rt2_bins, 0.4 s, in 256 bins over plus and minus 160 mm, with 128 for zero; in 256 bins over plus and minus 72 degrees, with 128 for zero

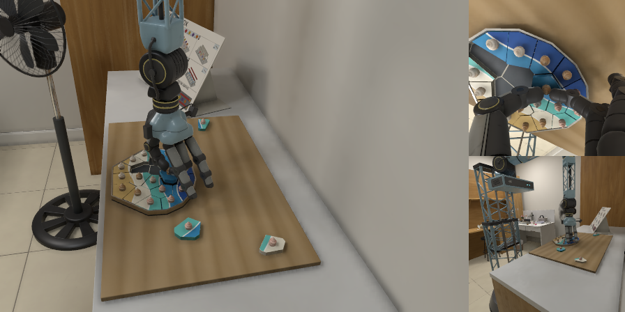R 571 145 50, 0 -1 -100, 52 -86 1, 8, tips 0 -18 158, 30 110 168, 0 14 160, -30 113 166. Base. Camera 441 -645 615, 30 78 -54, 94 -32 6

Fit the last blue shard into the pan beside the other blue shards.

0 127 128 123 128 128 128 255 128 128 128 128 128 128 128 128 128 128 128 128 128 128 128
